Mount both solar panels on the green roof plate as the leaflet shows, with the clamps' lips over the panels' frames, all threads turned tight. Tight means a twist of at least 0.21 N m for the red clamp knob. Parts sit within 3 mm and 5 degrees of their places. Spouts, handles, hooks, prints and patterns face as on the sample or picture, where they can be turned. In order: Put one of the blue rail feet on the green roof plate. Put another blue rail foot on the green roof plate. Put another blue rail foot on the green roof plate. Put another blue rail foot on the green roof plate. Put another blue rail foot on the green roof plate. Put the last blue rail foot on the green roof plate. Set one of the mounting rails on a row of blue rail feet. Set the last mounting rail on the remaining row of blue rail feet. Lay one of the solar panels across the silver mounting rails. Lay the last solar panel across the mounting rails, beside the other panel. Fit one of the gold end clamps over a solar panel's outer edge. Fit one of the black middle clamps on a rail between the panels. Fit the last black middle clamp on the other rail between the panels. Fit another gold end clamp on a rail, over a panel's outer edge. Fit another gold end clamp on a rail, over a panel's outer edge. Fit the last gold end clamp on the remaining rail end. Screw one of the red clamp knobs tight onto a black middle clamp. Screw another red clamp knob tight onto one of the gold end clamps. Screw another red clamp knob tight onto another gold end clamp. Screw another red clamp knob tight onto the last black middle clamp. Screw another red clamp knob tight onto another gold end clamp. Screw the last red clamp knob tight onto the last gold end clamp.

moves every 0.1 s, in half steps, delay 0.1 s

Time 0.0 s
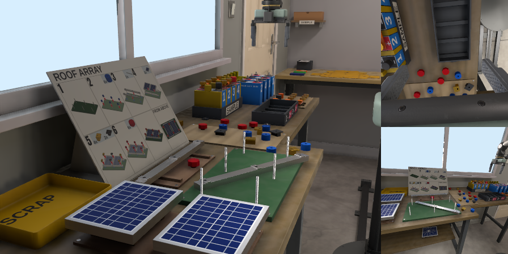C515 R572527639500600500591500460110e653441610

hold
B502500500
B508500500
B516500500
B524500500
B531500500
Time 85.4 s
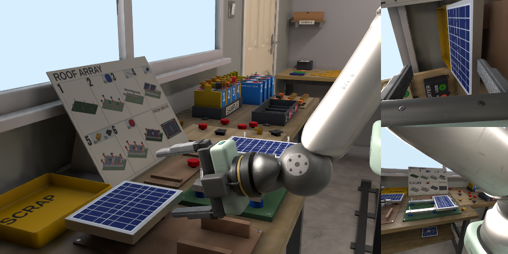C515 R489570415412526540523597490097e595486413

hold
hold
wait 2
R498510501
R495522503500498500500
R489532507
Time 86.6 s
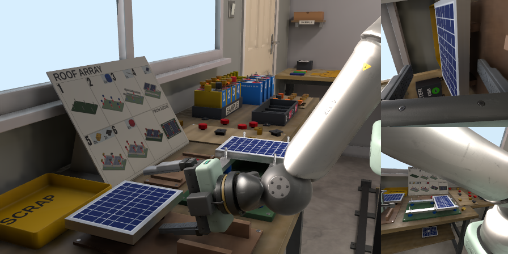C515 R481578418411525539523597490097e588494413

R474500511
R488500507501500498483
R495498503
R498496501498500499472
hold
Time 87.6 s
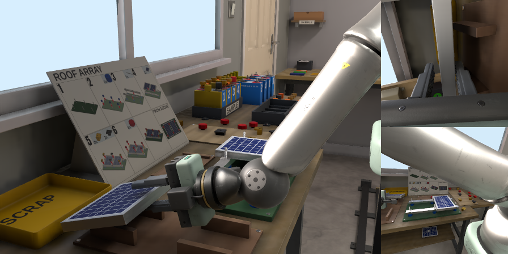C515 R476577420412527539524596489020e586494414

hold
hold
hold
hold
R502486501
R503472503501502502500
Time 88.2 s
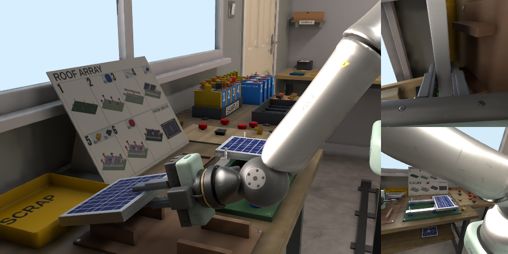C515 R476577421412527539525596489018e586493415

R510462509501510502500
R521460521499522502500
R534468533499534502500
R543480543501544502500
R547488544502548501500
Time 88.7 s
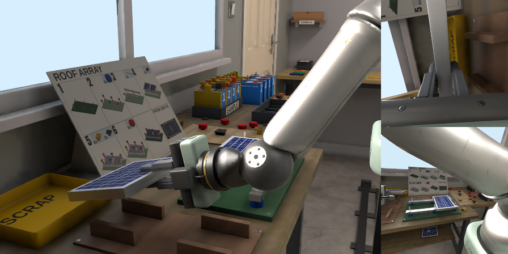C515 R481568426421527556522596484018e587488417

R551488545502548501500
R552488547502548501500
R554490544502550501500e478510512
R554490544501550502500
R554490544501550502500
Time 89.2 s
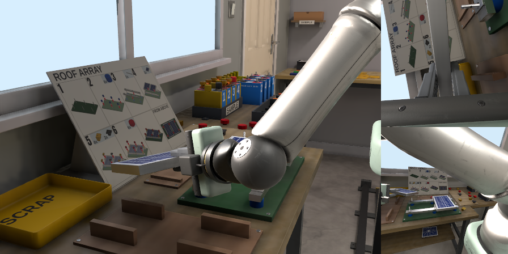C515 R495565438455527585513596477018e582490419

R554490542502550501500
R554490542502550501500
R555490540502548501500
R555488540502548501500
R555488540502550501500
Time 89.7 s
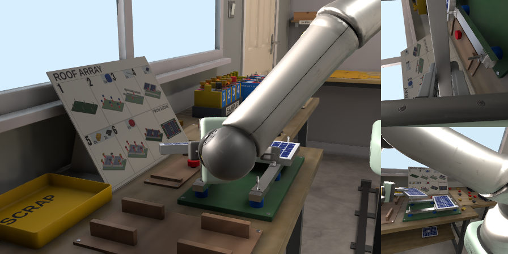C515 R510563449498527596501596473018e576492423

R553490537502550501500
R547494531502544499500
R540500525502538499500
R528506517502526501500
R514508510502512501500
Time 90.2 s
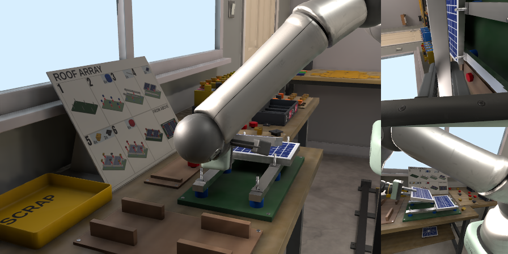C515 R523562458536527589490596475018e571493429

hold
R501500502
R500500500502500499500
hold
R500498500
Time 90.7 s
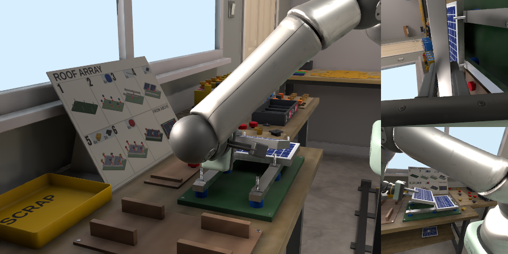C515 R524563459539526588489596476018e570494429

R500498500
R499506498
R497514495
R497524495
R499532496
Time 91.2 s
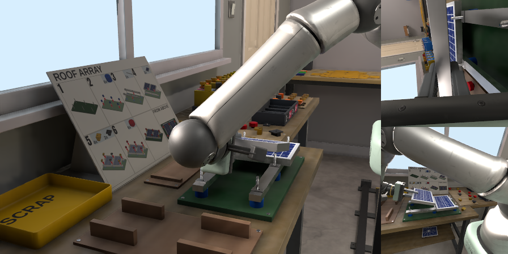C515 R523565458539526588489597476018e569497428

R499536498
R500536500
R500528500
R502518501
R503508503
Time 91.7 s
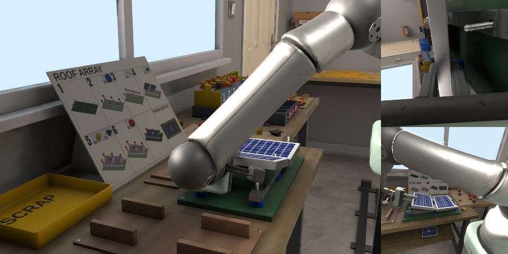C515 R523574458539526588489597476018e567503427

R502502507
R502498507
R503498505
hold
R501498502502500499500
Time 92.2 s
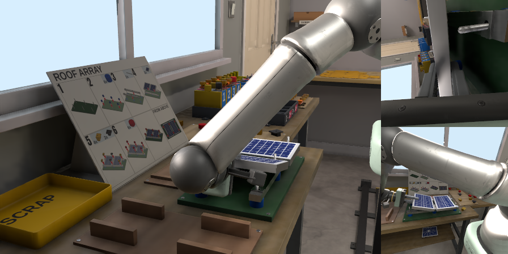C515 R523575458539526588489597476018e568502427

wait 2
R500498500
R501500498
hold
R500500500500500500522
hold
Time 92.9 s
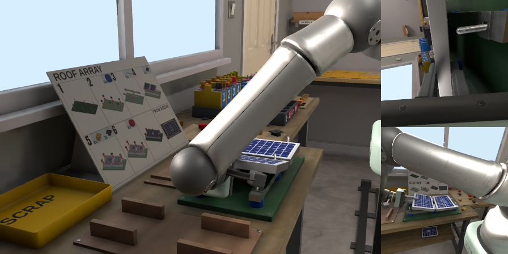C515 R523575458539526589490597476018e568503427

R500502500500500500540
R500502500500500500521
R500502500500500500522
R500502500
R500502500500500500513
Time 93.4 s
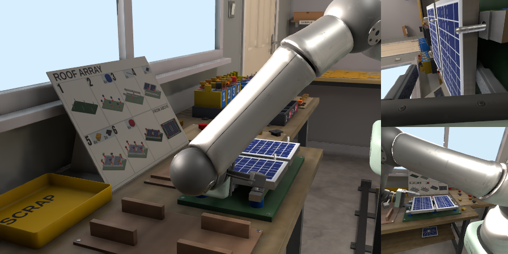C515 R523576458539526589490597476080e567503427

R500502500
R500504500
R496500493
R493496483
R487490469
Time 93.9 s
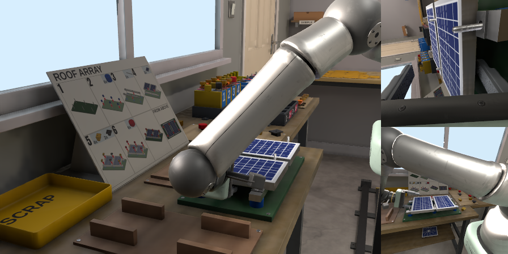C515 R523576457539526589489597476093e567504427

R482482457
R483468461
R489456476498500501500e502482507
R498450499488500505500
R506452523476500509500
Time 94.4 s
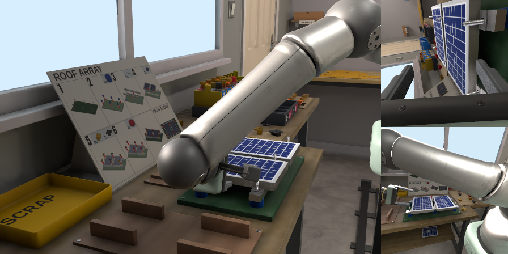C515 R519566449538530587488595472093e568501428

R512466541464500516500
R516482551456500520500
R517488553451500523500
R518488551449500522500
R517486553449500522500
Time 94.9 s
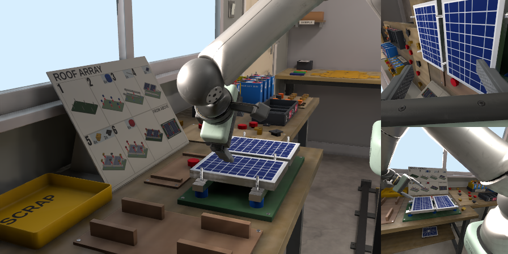C515 R523561463529568567473573437093e578469444

R515484553451500525500
R516484551451502525500
R516484549449502522500
R514482550449500522500
R514482548452500521500
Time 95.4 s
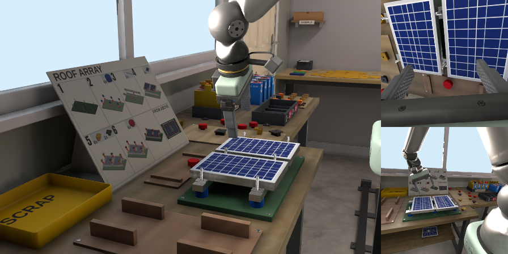C515 R527556477512596526462529412093e593447469

R512490541459500519500
R509500532466500515500
R506508521480500511500
R503510509491500503500
R500508500
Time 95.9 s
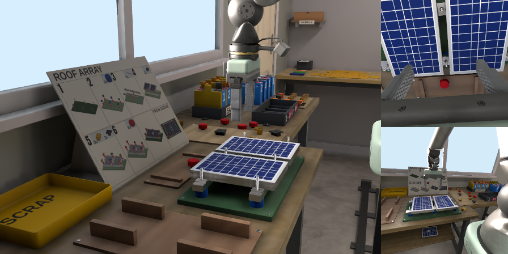C515 R530556484500600500460500408093e600441480

R500504500500500500500
R500500500
hold
hold
hold
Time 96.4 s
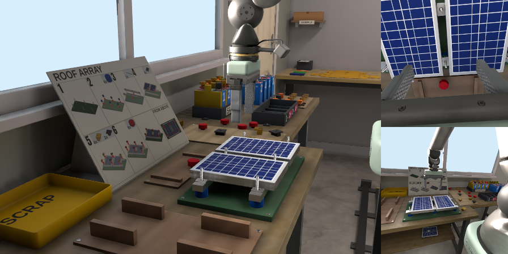C515 R530557484500600500460500408093e600442480

R504506516500510500495
R508512534500520500480
R515520561500536500500
R520528584500550500484
R524534599500558500500
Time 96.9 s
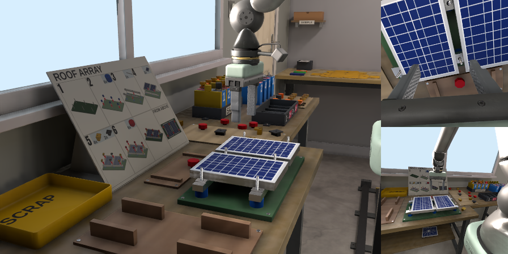C515 R532561497500600500438500422058e598442483

R525536604500560500490
R525536604500562500500
R525536604500562500500
R525536604502562501500e467520538
R527536604502562501500
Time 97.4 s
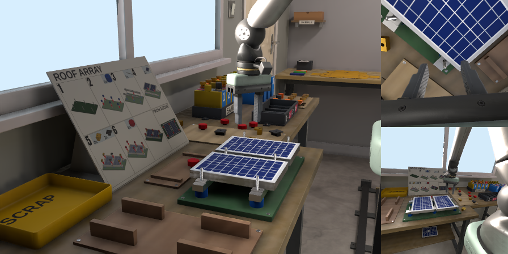C515 R539571526500600500405500470048e590446491

R527536604500560500500
R523536601500558500500
R520538586500550500500
R516536565502540501500
R509530538502524501500
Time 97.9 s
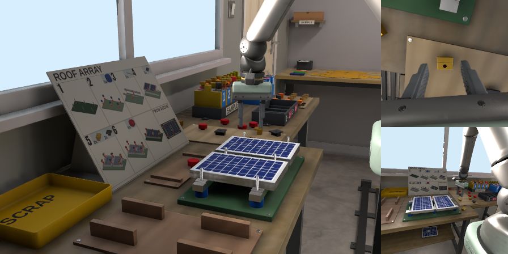C515 R544581550500600500402500519048e580455502

R504520516
R501510502500502500500
hold
R500500500
hold
R498502499
R498510499
